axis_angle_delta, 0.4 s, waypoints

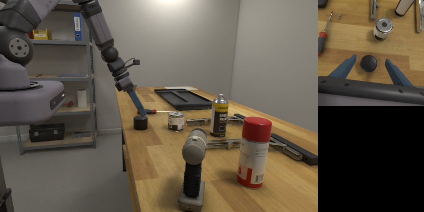R 445 245 87, 48 -3 -88, -5 -100 1, 96. Camera 308 -626 327, 23 94 -24, 97 -24 2

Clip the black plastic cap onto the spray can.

position: -0.1 0.4 -4.1; gripper: 9.4
